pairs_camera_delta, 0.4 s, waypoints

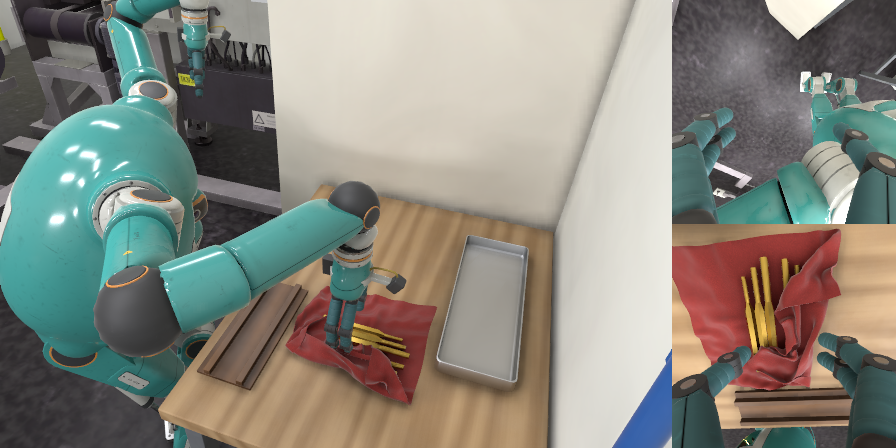R 24 162 828, 0 79 61, -36 57 -74, 72, tips 0 -45 145, 12 44 147, -12 44 147. L -349 -359 1270, -10 81 57, 25 58 -78, 106, tips 0 62 145, 12 -61 146, -12 -61 146. Base. Camera 1583, 1 -80 -60

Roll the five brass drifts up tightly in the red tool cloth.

R: position x=-7 y=+9 z=-16 rotation rx=-0.4 ry=-0.3 rz=+0.3 thumb thumb_x=+0 thumb_y=+0 thumb_z=+0 index index_x=+0 index_y=+0 index_z=+0 middle middle_x=+0 middle_y=-1 middle_z=+0 | L: position x=+0 y=+0 z=+0 grip=+1 thumb thumb_x=+0 thumb_y=+1 thumb_z=+0 index index_x=+0 index_y=+1 index_z=+0 middle middle_x=+0 middle_y=+0 middle_z=+0 | base forward=+0 left=+0 turn_left=+0.0
